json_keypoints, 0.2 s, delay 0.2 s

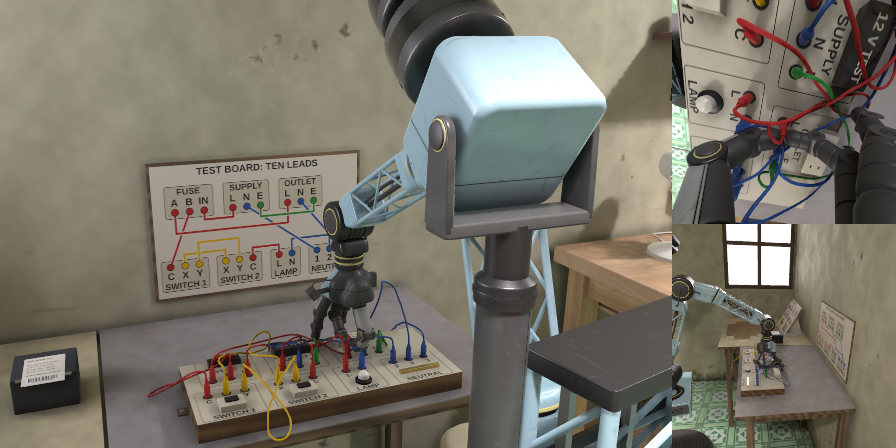R 606 -59 887, -1 0 -100, 100 -2 -1, 4, tips 0 -16 159, 30 96 176, 0 12 161, -30 95 176. Camera -469 645 1519, 82 -51 -27, -53 -85 0
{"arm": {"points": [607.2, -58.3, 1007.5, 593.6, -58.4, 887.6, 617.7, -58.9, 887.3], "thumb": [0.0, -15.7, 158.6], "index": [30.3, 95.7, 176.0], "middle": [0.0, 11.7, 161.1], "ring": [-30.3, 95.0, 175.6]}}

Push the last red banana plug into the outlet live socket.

{"arm": {"points": [607.3, -58.2, 999.9, 595.7, -58.4, 880.0, 615.7, -58.8, 879.7], "thumb": [0.0, 0.1, 148.6], "index": [30.3, 96.1, 175.7], "middle": [0.0, -12.9, 144.2], "ring": [-30.3, 95.7, 175.5]}}
